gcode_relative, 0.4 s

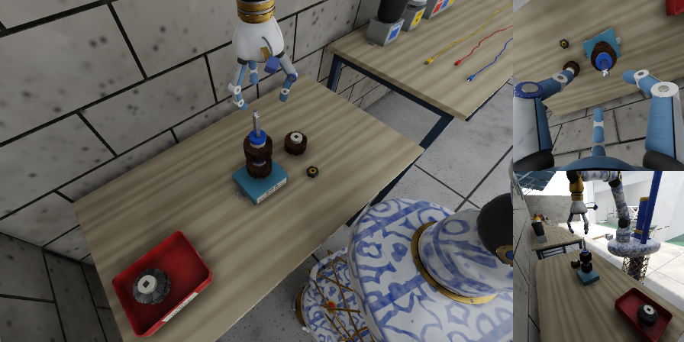R 496 219 345, 0 -1 -100, 65 76 -1, 81, tips 0 -49 147, 42 24 147, -42 24 147. Base. Camera 114 390 669, 52 -20 -83, -42 -90 -5

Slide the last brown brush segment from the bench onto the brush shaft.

G91 G1 X30.7 Y-78.7 Z-11.7 A0.2 B-0.1 C-8.1 S90.0
